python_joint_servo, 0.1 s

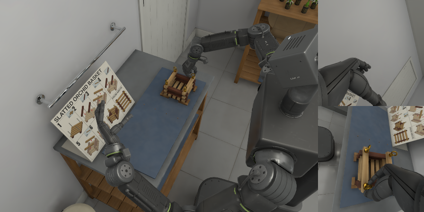R joints 40 77 -61 87 83 -60 -34, 415 -485 129, -32 -34 -88, 68 57 -47, 7, tips 12 25 105, 13 54 106, 5 37 63, -8 34 55, -18 33 50. L joints 33 23 -6 100 104 -45 29, 568 115 510, -7 -99 15, -95 2 -30, 81, tips 13 10 103, 18 -89 104, 3 -89 105, -11 -90 102, -24 -88 86. Torso joints 804. Base. Camera 280 551 1195, 19 -57 -80, -95 -30 0
right.servo_j([0.695, 1.347, -1.071, 1.524, 1.453, -1.042, -0.587])
right.gripper.move(0.007)
right.move_thumb(0.012, 0.025, 0.105)
right.move_index(0.013, 0.054, 0.106)
right.move_middle(0.005, 0.037, 0.063)
right.move_ring(-0.008, 0.034, 0.055)
right.move_little(-0.018, 0.033, 0.050)
left.servo_j([0.573, 0.394, -0.103, 1.742, 1.811, -0.779, 0.509])
left.gripper.move(0.081)
left.move_thumb(0.013, 0.010, 0.103)
left.move_index(0.018, -0.089, 0.104)
left.move_middle(0.003, -0.089, 0.105)
left.move_ring(-0.011, -0.090, 0.102)
left.move_little(-0.024, -0.088, 0.086)
torso.move(0.804)
base.move(0.000, 0.000, 0.000)

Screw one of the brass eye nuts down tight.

right.servo_j([0.688, 1.376, -1.088, 1.550, 1.347, -0.990, 0.100])
right.gripper.move(0.005)
right.move_thumb(0.013, 0.027, 0.105)
right.move_index(0.013, 0.053, 0.105)
left.servo_j([0.573, 0.395, -0.104, 1.742, 1.811, -0.778, 0.510])
